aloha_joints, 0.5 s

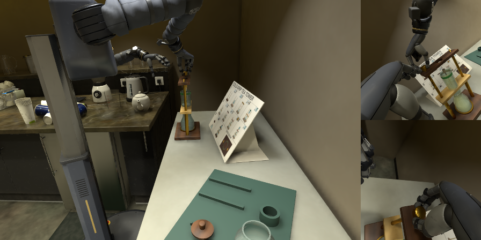R joints 103 4 -113 98 59 -57 85, 508 114 1181, 2 0 -100, 91 41 2, 18, tips 14 31 124, 24 62 125, 5 64 125, -10 43 56, -22 42 51. L joints -17 48 20 120 108 -59 -47, 405 255 1191, 20 -52 -83, -53 65 -54, 96, tips 15 12 123, 21 -106 124, 4 -106 125, -13 -107 122, -28 -104 102. Torso joints 925. Camera 27 -992 1383, 34 86 -37, 92 -39 -7
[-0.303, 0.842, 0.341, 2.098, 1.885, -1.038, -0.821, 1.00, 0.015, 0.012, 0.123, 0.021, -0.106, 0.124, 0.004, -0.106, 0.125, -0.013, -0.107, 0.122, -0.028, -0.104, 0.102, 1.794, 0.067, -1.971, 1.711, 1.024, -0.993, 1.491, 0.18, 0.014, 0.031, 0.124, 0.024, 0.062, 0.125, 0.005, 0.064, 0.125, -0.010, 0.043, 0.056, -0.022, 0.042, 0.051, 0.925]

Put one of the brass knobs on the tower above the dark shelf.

[-0.304, 0.847, 0.353, 2.103, 1.892, -1.042, -0.813, 1.00, 0.015, 0.012, 0.123, 0.021, -0.106, 0.124, 0.004, -0.106, 0.125, -0.013, -0.107, 0.122, -0.028, -0.104, 0.102, 1.547, -0.153, -1.701, 1.444, 0.981, -1.762, 2.045, 0.03, 0.018, 0.050, 0.118, 0.022, 0.054, 0.122, 0.005, 0.054, 0.121, -0.010, 0.043, 0.056, -0.021, 0.041, 0.051, 0.921]
